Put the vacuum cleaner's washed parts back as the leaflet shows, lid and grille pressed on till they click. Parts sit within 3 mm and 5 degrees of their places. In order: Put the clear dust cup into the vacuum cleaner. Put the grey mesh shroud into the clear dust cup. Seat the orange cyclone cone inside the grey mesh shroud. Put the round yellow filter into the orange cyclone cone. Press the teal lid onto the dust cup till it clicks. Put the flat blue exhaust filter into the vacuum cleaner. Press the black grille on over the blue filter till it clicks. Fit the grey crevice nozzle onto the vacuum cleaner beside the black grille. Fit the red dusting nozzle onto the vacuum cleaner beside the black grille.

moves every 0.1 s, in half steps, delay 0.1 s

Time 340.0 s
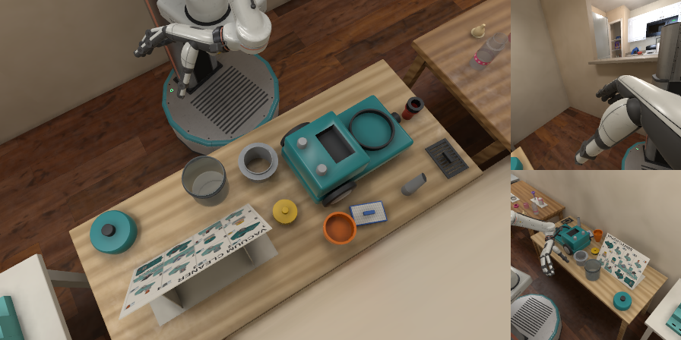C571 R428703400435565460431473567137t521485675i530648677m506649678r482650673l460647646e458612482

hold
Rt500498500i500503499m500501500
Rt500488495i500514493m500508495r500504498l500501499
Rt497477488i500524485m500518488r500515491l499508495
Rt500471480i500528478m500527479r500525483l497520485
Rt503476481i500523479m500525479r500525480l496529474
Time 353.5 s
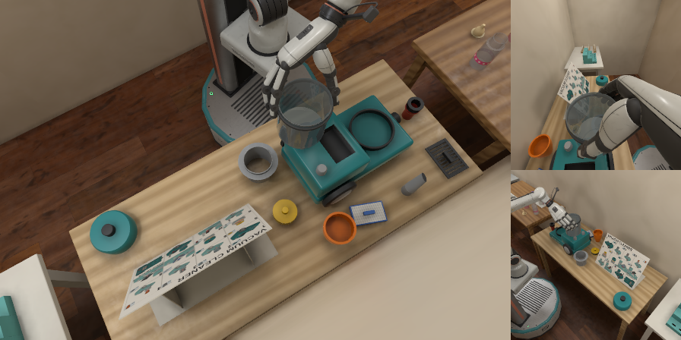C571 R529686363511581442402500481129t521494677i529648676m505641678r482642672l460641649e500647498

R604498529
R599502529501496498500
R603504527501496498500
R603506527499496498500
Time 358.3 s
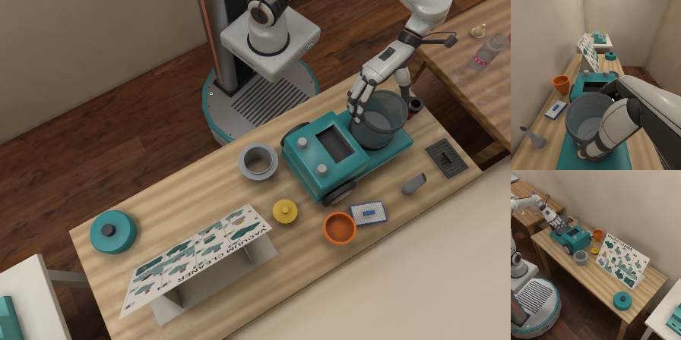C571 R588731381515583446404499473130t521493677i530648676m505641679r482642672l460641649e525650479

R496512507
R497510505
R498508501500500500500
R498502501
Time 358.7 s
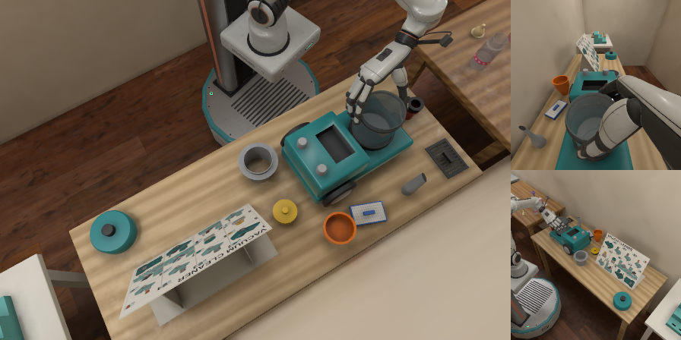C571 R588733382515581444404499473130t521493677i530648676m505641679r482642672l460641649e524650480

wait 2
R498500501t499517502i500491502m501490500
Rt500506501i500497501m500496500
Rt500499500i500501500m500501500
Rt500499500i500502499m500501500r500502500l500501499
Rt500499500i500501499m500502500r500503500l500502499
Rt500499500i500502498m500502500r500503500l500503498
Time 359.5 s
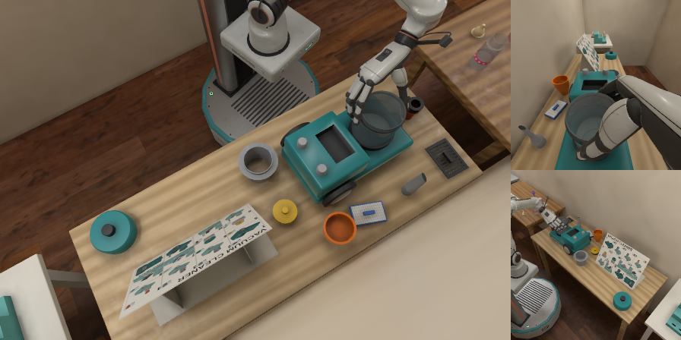C571 R588734382515581444404499473135t521490676i530650676m506642679r482643673l461641649e524650480

Rt500495500i499506497m500506500r500506500l499507496
Rt500487495i500511494m500511496r500511497l501506496
Rl500507496
Rt500494497i500503498
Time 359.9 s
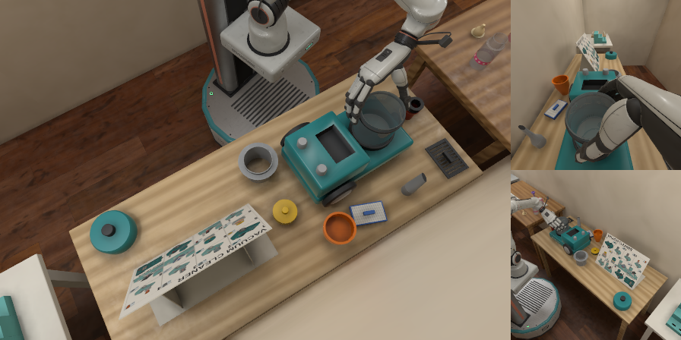C571 R588734382515581444404499473137t522484674i530656672m506649677r482651672l462642648e524650480

Ri500499501m500502499l499506497
R498484501i500497503m500501500l499506497
R498468501i500496503l499506496
R498452501i500495503l499504497
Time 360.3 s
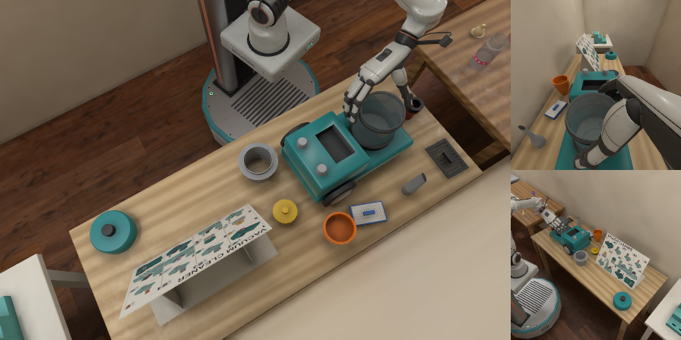C571 R588733382515581444404499473137t521478672i530659671m506655675r482656670l461649645e524650480

R498444501l499505497
R498440499
R498442499
R498450501l500501499
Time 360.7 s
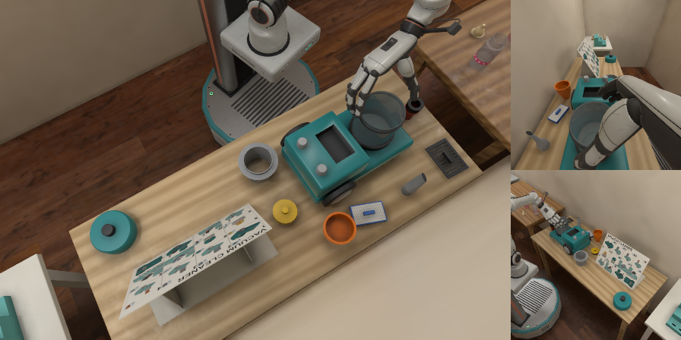C571 R588721382515581444404499473137t522478672i530654674m506655675r482656670l460652643e521649482

R500458500
R500476500
hold
hold
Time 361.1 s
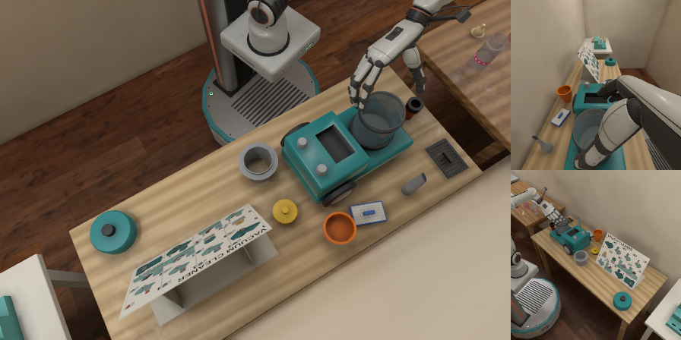C571 R588712382515581444404499473137t522478672i530654674m506655675r482656670l460653642e520649482

hold
hold
Rm500499500
Rt500501501i498499501m500482502r500491502l500498501
Rt500503503i495497502m500440487r500449498l502474511
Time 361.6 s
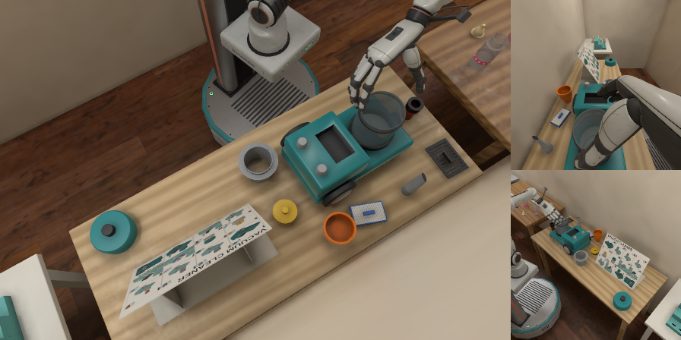C571 R588713382515581444404499473137t522478672i530654674m506655675r482656670l460653642e520649482

Rt500506503i493495502m502419455r501416469l507427502
Ri494495501m503436436r503421436l510409463
Ri497497501m503472451r504462435l507440434
Rr502490464l503481450
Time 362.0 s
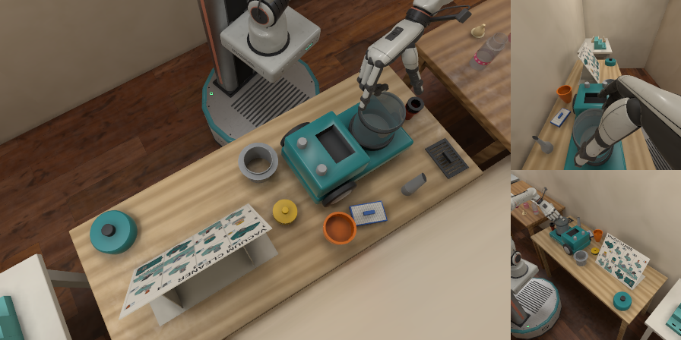C571 R588713382515581444404499473105t522483674i523649676m508569629r484567635l467573639e520649482

Rm500499493r501499490l500500478
Rt500499500m500500497r500500497l501501494
Rr500500497l501501496
Rr500500497
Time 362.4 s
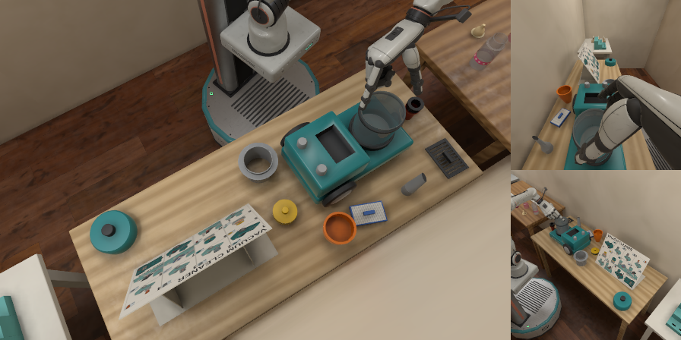C571 R588713382515581444404499473100t521484675i522649676m509562606r486557599l470555586e520649482

Rr500500497
R493492498t500510502i500495502r500500497
R483476490498500501500t500516502i500490502r500500498
R466470481498498501500t500514501i500488502
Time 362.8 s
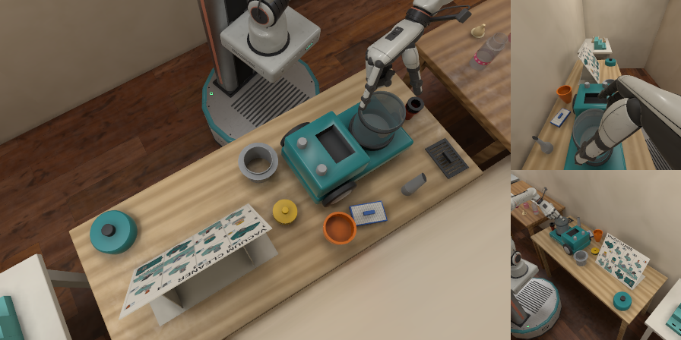C571 R588712381515581444404499473097t522487676i522647677m509562605r486557595l470555584e520649483

R442478470499498502500t500503499i500492499
R421488462497498503500t500502500i500498498
R409494457497498503500t500505501i500503499m500500499r500500499
R402500454497496505500t500502500i500504499m501500500r499500500
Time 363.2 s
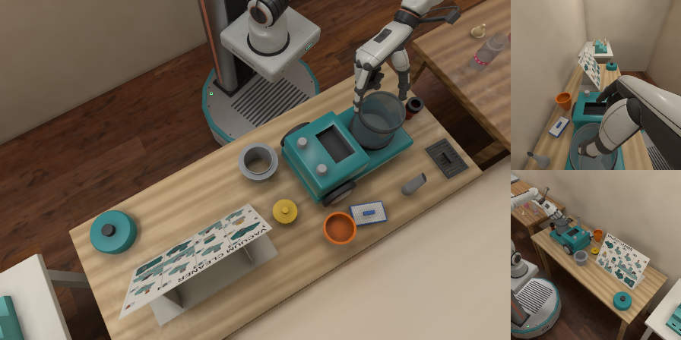C571 R576708375515581443404497471077t522499677i522631679m509562605r486557594l470555584e514648485

R400504455495496505500t500501500i500498500m501500500r500500499
R401506457497498505500t500510501i500487501m500500497r500501497l500501498
R399506459497498505500t500521501i500478501m499499495r500500496l501500496
R396508462497496505500t500496499i500503499m499500501r500500501l500500501
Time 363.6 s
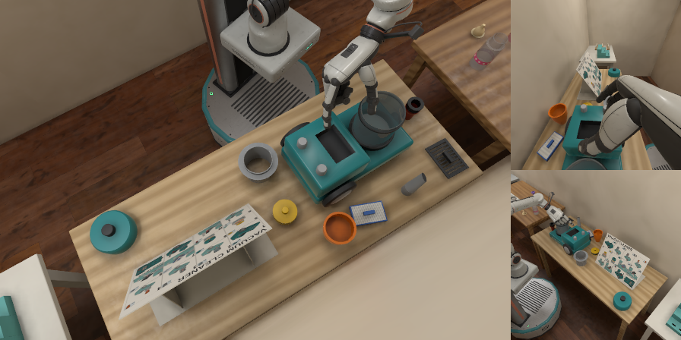C571 R555708365515580442405494468070t522504677i522629679m509562604r486557593l470556584e505647491

R393508467499496504500
R394508469499498502500
R394510471501498502500
R396512477501496502500
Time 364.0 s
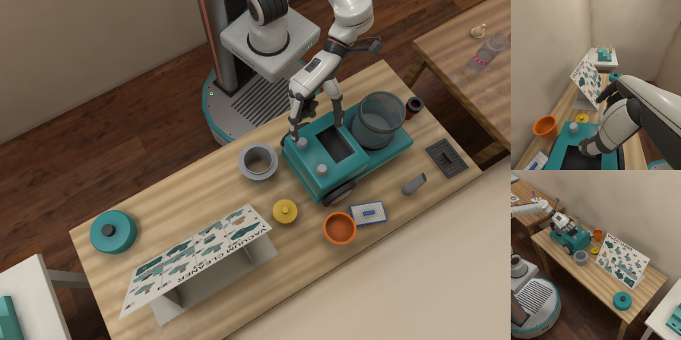C571 R532711357515580442407492465074t522502677i522631678m508562605r486557594l470556584e501647498

R393514480500496500500
R394522486500498500500
R400536490501498498500
R412556495501498498500
